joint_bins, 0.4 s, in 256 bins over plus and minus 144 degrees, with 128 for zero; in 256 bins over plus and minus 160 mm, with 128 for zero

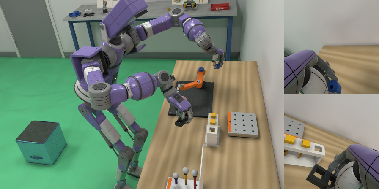R joints 122 51 -98 114 -126 77 -99, 552 -181 142, 0 0 -100, 98 -21 0, 26, tips 15 26 124, 24 67 126, 6 67 125, -10 43 56. L joints 137 51 -115 99 65 -92 113, 563 333 162, 2 1 -100, -42 -91 -2, 22, tips 15 -27 124, 24 -63 126, 5 -65 125, -11 -43 56. Torso joints 409. Base. Camera 957 -1116 970, -46 70 -55, 87 48 -12

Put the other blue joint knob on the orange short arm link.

128 128 128 128 128 128 128 30 128 128 128 128 128 128 128 128 128 128 128 128 132 113 126 125 147 117 155 19 128 128 128 128 128 128 128 128 128 128 128 128 128 128 128 128
